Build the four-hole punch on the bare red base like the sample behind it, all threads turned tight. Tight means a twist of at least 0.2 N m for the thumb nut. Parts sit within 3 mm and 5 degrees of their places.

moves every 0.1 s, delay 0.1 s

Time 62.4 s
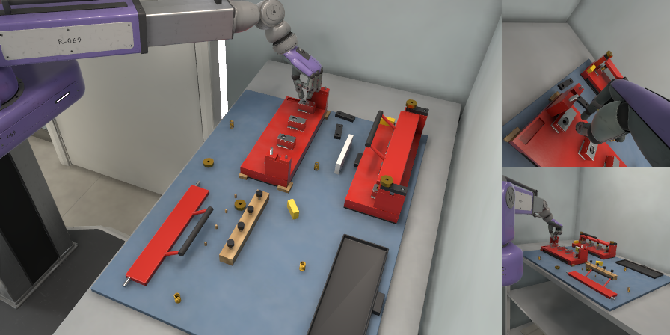C544 R537680508496599486595499468000t515540624i516561622m506537588r492531578l481532571e488627509

R499504505i500497499
Ri500499500
R499499500500500500500i500503501
hold
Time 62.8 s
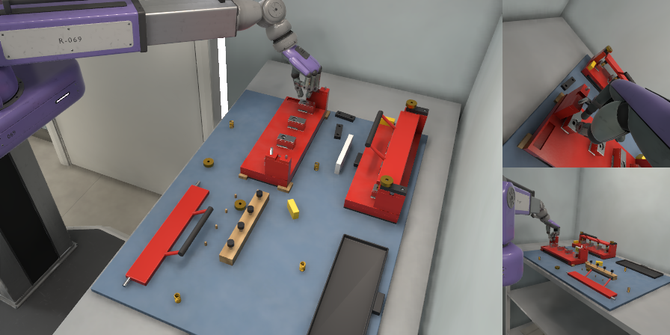C544 R536682511495599487592500462000t515540624i516561622m506537588r492531578l481532571e489629514

Ri500499500
Rt499495498i500496499
R499496497500501500500t500492498i499500500
R500494493500502500500t499490499i499504501
R501494481500505500500t500492500
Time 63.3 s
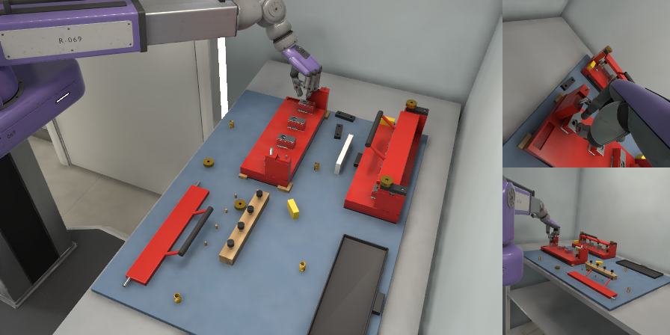C544 R536681511494599487592500461000t515537622i516561622m506537587r492531578l481532571e489628514

R502496468500508500500
R503500455500511500500
R504503445500514500500i500501500
R504505441500515500500
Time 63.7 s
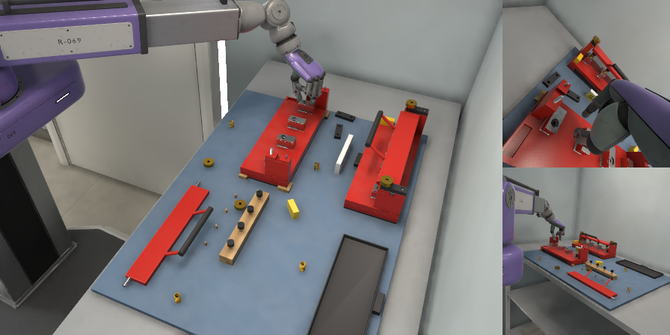C544 R538680499493599487588500452006t515529622i515565623m506536587r492531578l481532571e491627506

R504506442499515500500
R505506442499516500500
R505507444500515500500
R504511451500513500500
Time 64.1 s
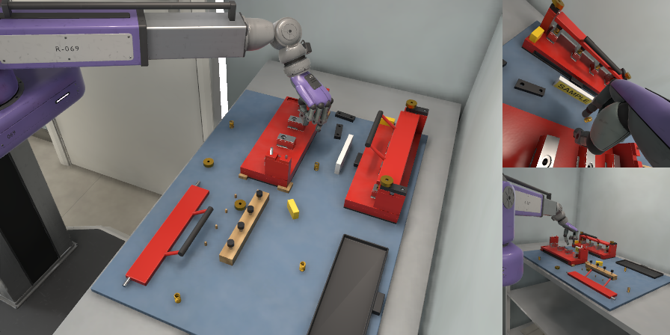C544 R540683475490599489575500434007t515529622i515566623m506536587r492531578l481532571e497629490

R502515462499510500500
R501514477499506500500
R500511488499503500500
hold
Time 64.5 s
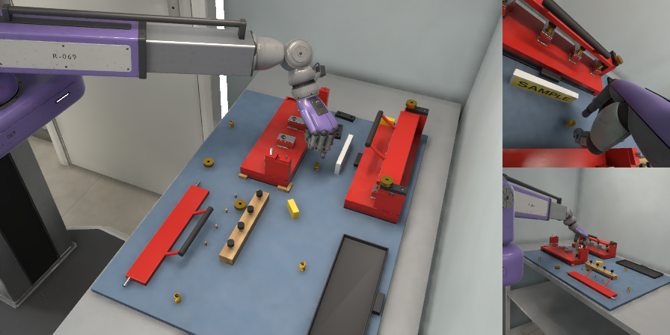C544 R541688460489599491565500424007t515529622i515566623m506536587r492531578l481532571e502634479

hold
hold
R499503500
R499507501
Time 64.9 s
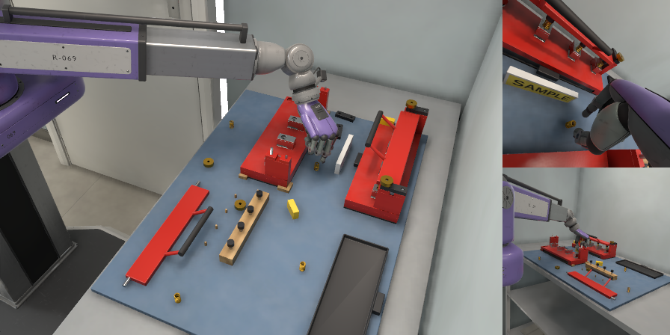C544 R542690459488599490564500423007t515529622i515566623m506536587r492531578l481532571e502636478

R499512501
R500515501
R500514500
R499509500
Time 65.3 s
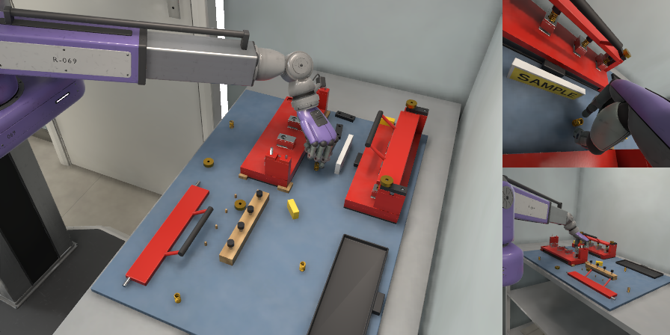C544 R542695459488599490564500423007t515529622i515566623m506536587r492531578l481532571e502640479

hold
hold
hold
Rt500504500i500496500
R499499499500499500500t500505500i501495499
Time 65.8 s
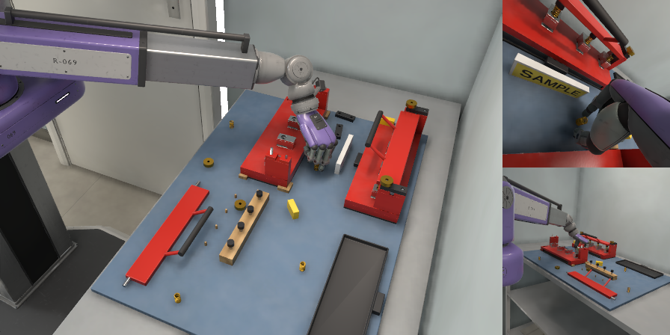C544 R542697459488599490564500423007t515529622i515566623m506536587r492531578l481532571e502642479

Rt500505500i501495499
R499499500500500500500t500505500i500498500
R500499500t500504500i499503501
Rt500504500
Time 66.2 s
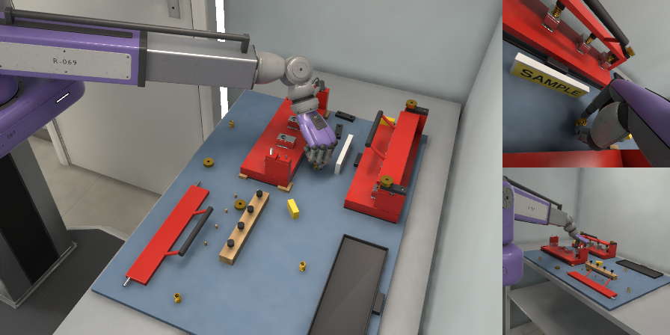C544 R542697459488599490564500423000t515535622i516561622m506536587r492531578l481532571e502642479

R499499499t500504500i500499500
Rt500505500i501496499
Rt500505500i501495499
Rt500503499i500498500m500500499
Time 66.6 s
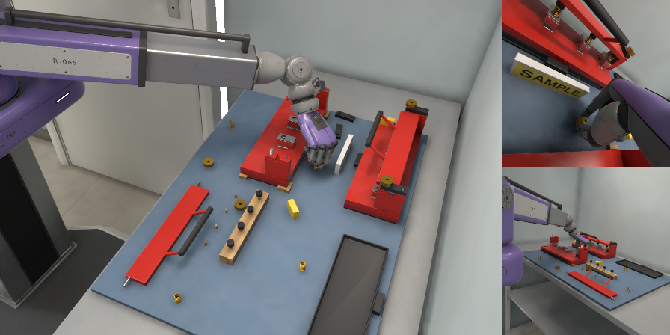C544 R542697459488599490564500423000t515538623i516562622m506536587r492531578l481532571e502642479

Rt501507496i501495499m500498496r500499497l501500497
Rr500499496l502499496
Rm500498496r500499496
Rt500506498m500498496r500499496l501499496
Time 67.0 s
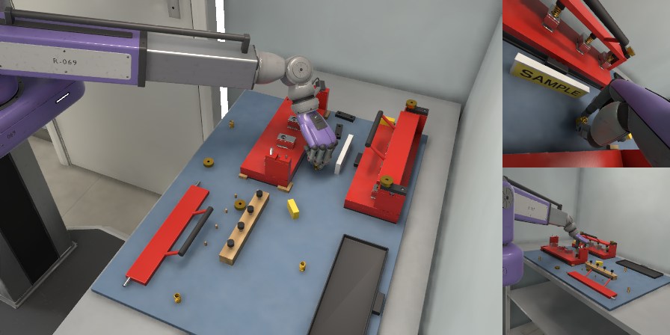C544 R542697459488599490564500423000t515539621i516562622m506535585r492530575l482531567e502642479

Rm501498496r500499496
R499496501500499500500m501498496r500499496l501500497
R499492503i500495499m500499496r500499496l501500497
R498485511501497499500
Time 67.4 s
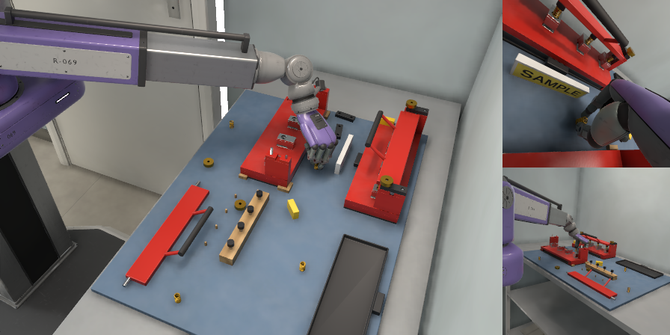C544 R542697459488599490565500424000t515539622i516562622m507534581r492529571l483531563e502642479

R497478522501494500500t501506498m500499496r500500497
R496472535500491500500
R495469543500489500500m500500497
R494472549500487500500
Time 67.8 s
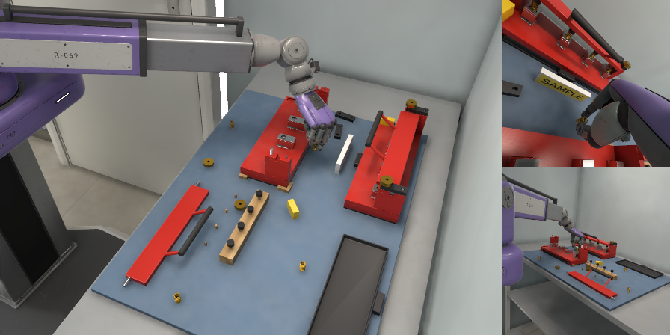C544 R541688470489599489572500430000t515539622i516562622m506533578r492529569l483531561e500635485

R494476552500486500500
R495484554500486500500
R495491556500486500500
R494498554501486500500
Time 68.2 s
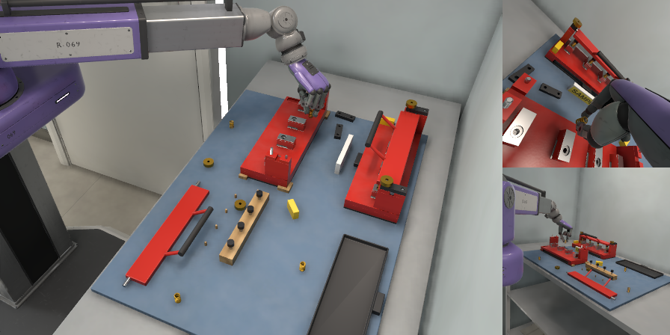C544 R539679492492599487584500446000t515539622i516562622m506533576r492529569l483531561e494627500

R495501548501487500500
R496504535501491500500
R497505520500495500500
R498504508
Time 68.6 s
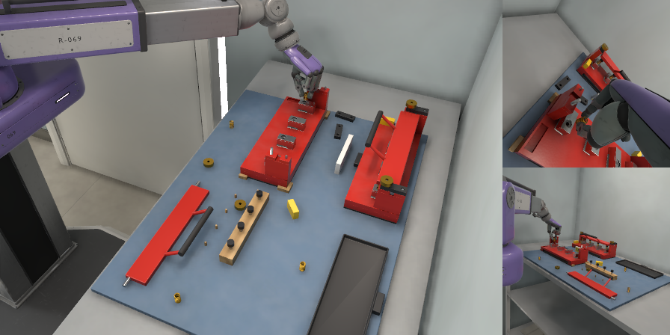C544 R537680508493599486591500459000t515539622i516562622m506533576r492529569l483531561e490627513

R499501502501499500500
hold
hold
hold
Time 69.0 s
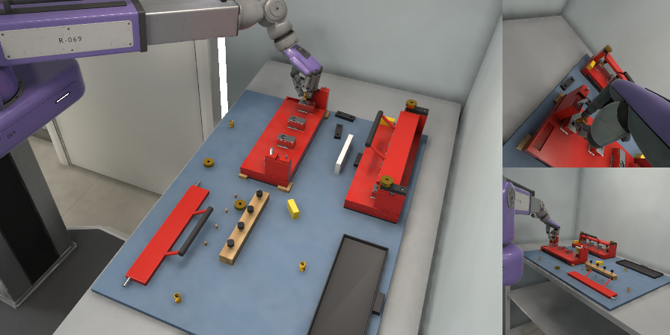C544 R537681511494599486592500461000t515539622i516562622m506533576r492529569l483531561e490628515

R499500498505500498500
R498502496510500495500
R497503495513500493500
R498503496513500493500
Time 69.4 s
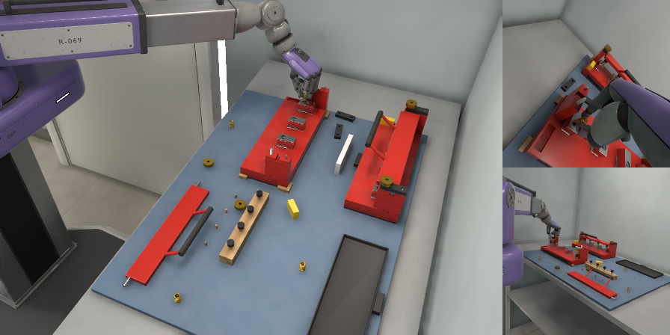C544 R537682510498600495592500461000t515539622i516562622m506533576r492529569l483531561e488629511

R499502497508500496500
R499502499
R499502500
hold
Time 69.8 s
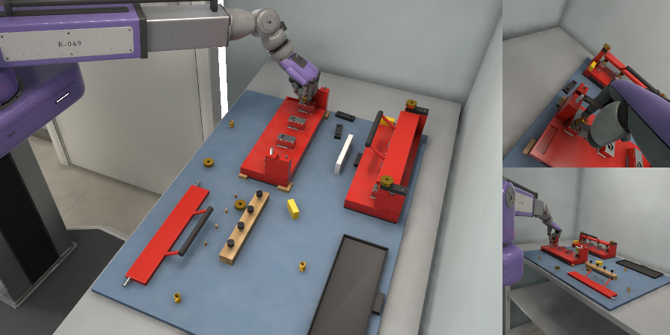C544 R537684510502600504592499461000t515539622i516562622m506533576r492529569l483531561e485630506

R499500498
R498500497499500500500
R499501500493500503500
R501502503487500506500
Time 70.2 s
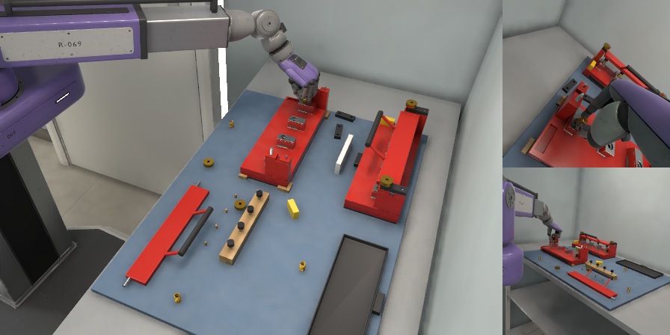C544 R536684509502600503592499461000t515539622i516562622m506533576r492529569l483531561e485631506

R502501505487500506500t501505499i501494499r499501498
R501500503490500504500
hold
R499499500498500501500
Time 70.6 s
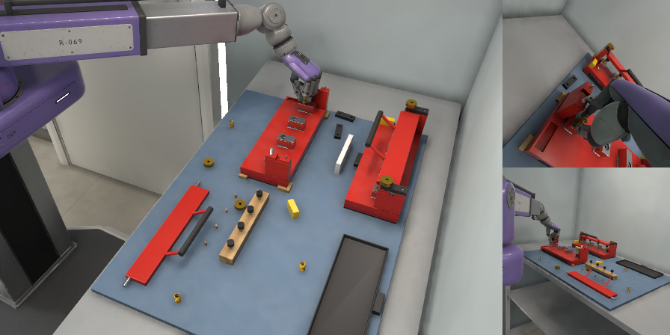C544 R537685510495599487592499461000t515538622i516561622m506533576r492529568l483531561e489632514

hold
hold
Rt500505498i500497499r500500499
R500499500500499500500t500502500i500499500
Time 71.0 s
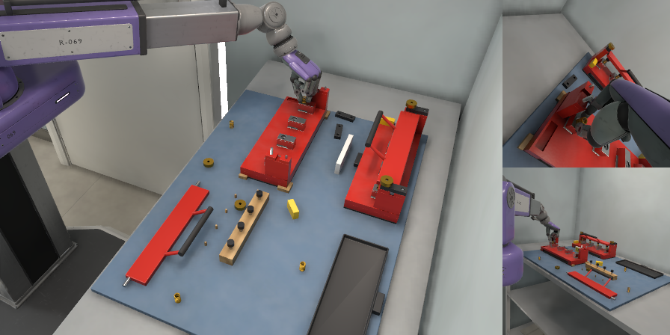C544 R537685510495599486592499461000t515538622i516561622m506533576r492529568l483531561e489632514

Rt500499500i500501500r499500500l499500500
R499499499500501500500r499500500l499500500
R499499499500501500500t500499500i500501500r500500499l501500500
Rt500499500i500501500r501500500l501500500
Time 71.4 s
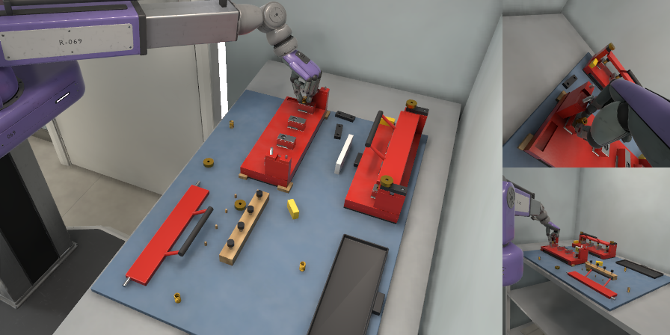C544 R537685510494599486592500460000t515537623i516562622m506533576r491529568l481531561e490632515

R499493500t500497500i499503501
R499488499t500492500i499506501m500501503r500500503l500500502
R499484499t500489500i499509501m500501507r500500504l500501506
R499485499t500491499i500506500m500502507r499500505l500501505
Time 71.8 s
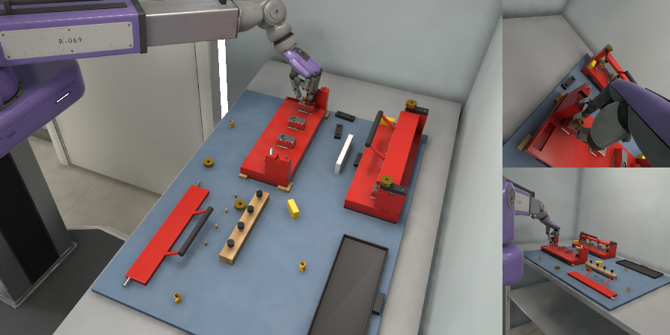C544 R537682510494599486592500461003t515532623i515566623m506534578r492529570l482531562e490630515

R499490500i500502500m500501506r500500504l500501504
Rm500501503r500501503
Rm500501503r500501503l500501502
R500499499r499502503l500501504
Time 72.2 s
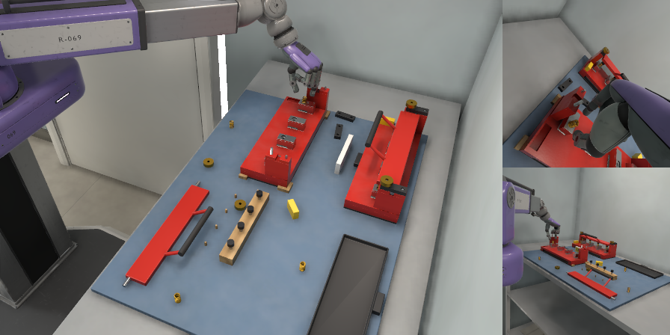C544 R537679511494599486592500461012t515525622i515570623m506535585r492530575l482532567e490627515

hold
hold
R497496499t500501500i500499500
R494494498500501500500i500497500
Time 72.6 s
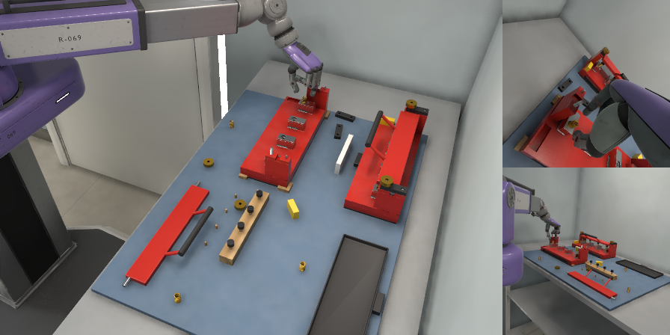C544 R537679510494599486592500461013t515525622i515570623m506536586r491532578l482532570e490627515

R483495497499502500500t501510498i501490499m500500499r500499498l501500500
R471499495498504501500t500501500i500499500m500500501r500500499l500500501
R459504493497506502500t500502501i499500500m500500501
R451509491496507502500i499502500l500500501
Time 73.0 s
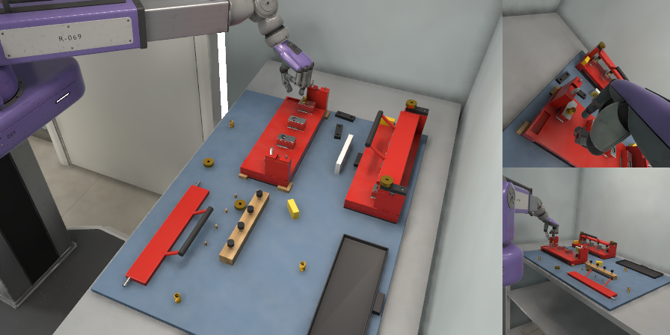C544 R529678509493599484590499457006t515529621i516565623m506536586r491531578l482532570e484626514

R446512491496507502500
R445513490496507503500
R446512491496507503500
R447513490496508503500
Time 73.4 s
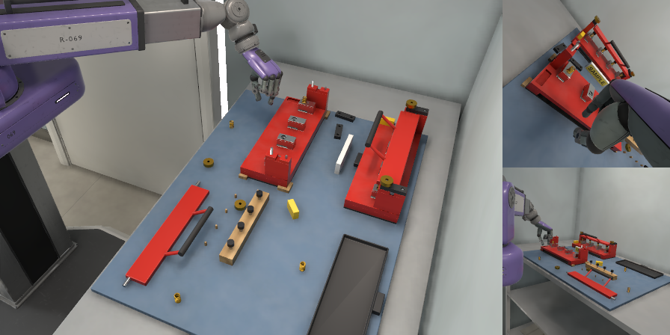C544 R507683505489597480586499449006t515529622i515566623m506536587r491532578l481532570e467630514

R453512492497507503500
R461513493497506503500
R475510495
R487507497499502502500
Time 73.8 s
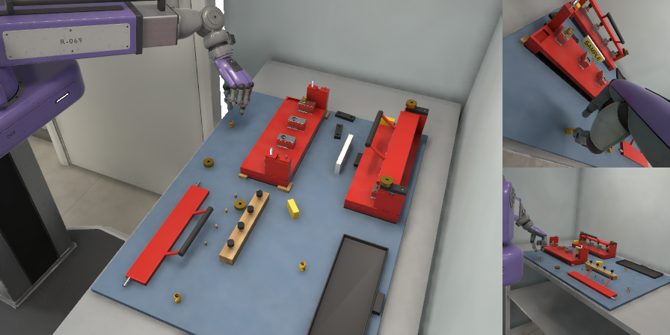C544 R489688502484596477581499441006t515529622i515566623m506536587r491532578l481532570e453634514

R495504498
hold
hold
hold
hold
